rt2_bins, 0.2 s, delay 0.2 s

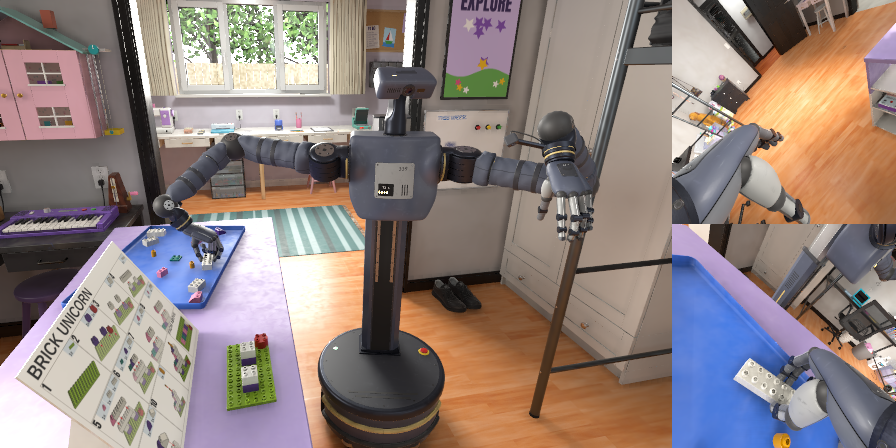R 175 -616 24, 0 0 -100, -28 96 0, 26, tips 15 26 124, 24 67 125, 6 67 125, -10 40 64, -21 39 57. L 526 308 303, 0 0 -100, -100 0 0, 96, tips 15 12 123, 21 -106 124, 4 -106 125, -13 -107 122, -28 -104 102. Base. Camera 1350 -124 614, -93 -5 -36, -5 100 0

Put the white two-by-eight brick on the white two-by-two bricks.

0 128 127 141 128 128 128 227 128 128 128 128 127 128 128 127 128 128 128 127 128 128 127 128 128 128 128 128 128 0 128 128 128 128 128 128 128 128 128 128 128 128 128 128 128 128 128 128
